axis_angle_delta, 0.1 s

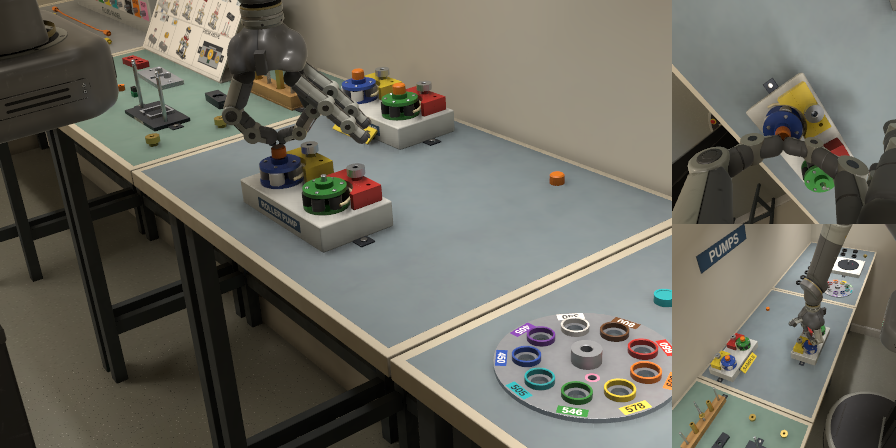R 428 70 103, 0 0 -100, 80 -60 0, 0, tips 0 -13 159, 30 124 157, 0 8 160, -30 125 157. Base. Camera -175 -1113 602, 45 78 -44, 84 -54 -10

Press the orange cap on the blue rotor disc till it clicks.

position: 0.0 0.0 -0.3; thumb: 0.0 0.3 -0.3; index: 0.0 -0.4 0.4; middle: 0.0 -0.5 -0.3; ring: 0.0 -0.4 0.4
base: 0.0 0.0 0.0
